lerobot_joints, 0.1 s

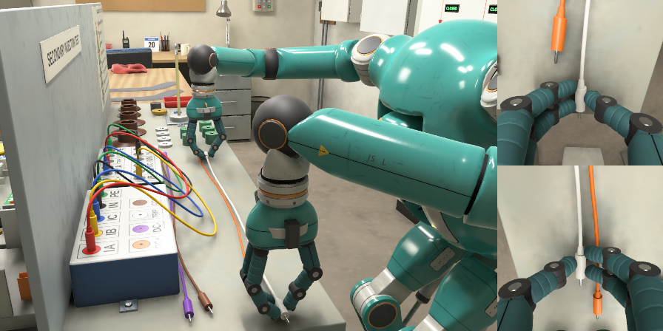R joints 81 73 -43 102 86 -99 46, 515 -290 822, -2 1 -100, 100 0 -2, 7, tips 0 -12 145, 12 12 147, -12 12 146. L joints 73 77 -35 101 84 -100 41, 510 342 823, -2 1 -100, -100 -2 2, 7, tips 0 13 146, 12 -11 147, -12 -11 147. Torso joints 364. Base. Camera 667 805 1189, -22 -91 -34, -97 23 1
{"right_j1.pos": 80.7, "right_j2.pos": 73.0, "right_j3.pos": -42.5, "right_j4.pos": 102.4, "right_j5.pos": 85.8, "right_j6.pos": -98.5, "right_j7.pos": 46.3, "right_grip.pos": 5, "right_thumb_x.pos": 0.0, "right_thumb_y.pos": -11.8, "right_thumb_z.pos": 145.3, "right_index_x.pos": 11.5, "right_index_y.pos": 12.1, "right_index_z.pos": 146.8, "right_middle_x.pos": -11.5, "right_middle_y.pos": 12.1, "right_middle_z.pos": 146.4, "left_j1.pos": 73.1, "left_j2.pos": 76.6, "left_j3.pos": -34.5, "left_j4.pos": 101.2, "left_j5.pos": 84.4, "left_j6.pos": -100.0, "left_j7.pos": 40.8, "left_grip.pos": 5, "left_thumb_x.pos": 0.0, "left_thumb_y.pos": 12.6, "left_thumb_z.pos": 145.6, "left_index_x.pos": 11.5, "left_index_y.pos": -11.3, "left_index_z.pos": 146.7, "left_middle_x.pos": -11.5, "left_middle_y.pos": -11.4, "left_middle_z.pos": 146.8, "t1.pos": 364.1, "forward.pos": 0.0, "left.pos": 0.0, "turn_left.pos": 0.0}

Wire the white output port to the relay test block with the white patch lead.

{"right_j1.pos": 81.0, "right_j2.pos": 73.0, "right_j3.pos": -42.3, "right_j4.pos": 102.3, "right_j5.pos": 86.1, "right_j6.pos": -99.0, "right_j7.pos": 46.4, "right_grip.pos": 0, "right_thumb_x.pos": 0.0, "right_thumb_y.pos": -8.8, "right_thumb_z.pos": 144.3, "right_index_x.pos": 11.5, "right_index_y.pos": 10.1, "right_index_z.pos": 145.7, "right_middle_x.pos": -11.5, "right_middle_y.pos": 9.4, "right_middle_z.pos": 145.5, "left_j1.pos": 73.5, "left_j2.pos": 76.6, "left_j3.pos": -34.4, "left_j4.pos": 101.3, "left_j5.pos": 84.7, "left_j6.pos": -100.5, "left_j7.pos": 41.0, "left_grip.pos": 0, "left_thumb_x.pos": 0.0, "left_thumb_y.pos": 7.8, "left_thumb_z.pos": 143.6, "left_index_x.pos": 11.5, "left_index_y.pos": -7.7, "left_index_z.pos": 145.4, "left_middle_x.pos": -11.5, "left_middle_y.pos": -7.7, "left_middle_z.pos": 145.6, "t1.pos": 364.2, "forward.pos": 0.0, "left.pos": 0.1, "turn_left.pos": 0.0}
